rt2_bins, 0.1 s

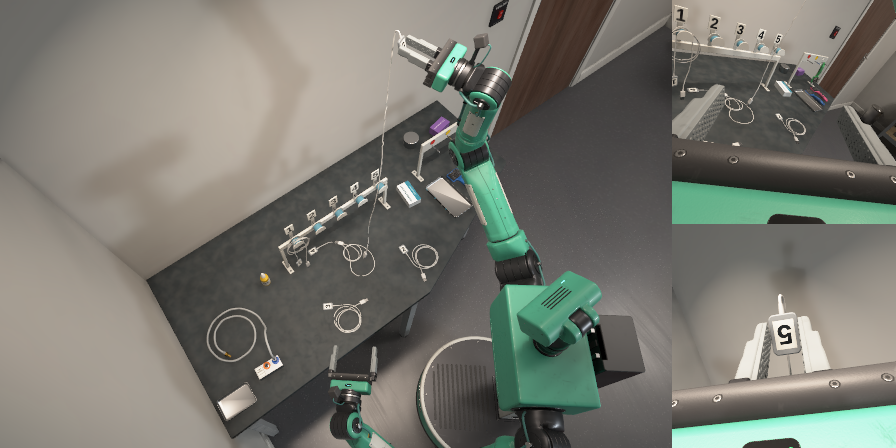R 457 -523 1842, 87 -45 18, -46 -89 0, 27. L 571 16 1188, -7 -99 -7, -96 5 26, 110. Camera 524 325 2578, 8 -47 -88, -100 -6 -6

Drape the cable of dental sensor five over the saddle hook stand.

0 126 125 120 128 128 128 201 128 128 128 128 128 128 0
